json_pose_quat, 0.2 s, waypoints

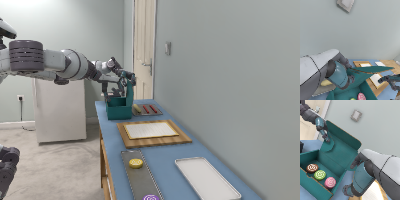R 789 -206 156, 30 5 -95, 95 4 30, 45, tips 21 13 153, 21 102 155, 9 54 93. L 914 -19 181, -29 -80 -53, -95 32 3, 1, tips 27 -46 151, 32 -68 153, 6 -66 154. Base. Camera 459 -1631 531, 35 90 -26, 94 -35 3
{"right": {"position": [0.789, -0.206, 0.156], "rotation": [0.089, 0.683, 0.715, 0.123], "gripper": 0.045, "thumb": [0.021, 0.013, 0.153], "index": [0.021, 0.102, 0.155], "middle": [0.009, 0.054, 0.093]}, "left": {"position": [0.914, -0.019, 0.181], "rotation": [0.402, 0.516, -0.705, 0.273], "gripper": 0.001, "thumb": [0.027, -0.046, 0.151], "index": [0.032, -0.068, 0.153], "middle": [0.006, -0.066, 0.154]}, "base": [0.000, 0.000, 0.000]}

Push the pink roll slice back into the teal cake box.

{"right": {"position": [0.804, -0.167, 0.129], "rotation": [0.080, 0.674, 0.734, 0.042], "index": [0.022, 0.103, 0.154]}, "left": {"position": [0.914, -0.021, 0.167], "rotation": [0.403, 0.520, -0.704, 0.266], "gripper": 0.000, "thumb": [0.026, -0.072, 0.140], "index": [0.030, -0.052, 0.145], "middle": [0.006, -0.055, 0.149]}}
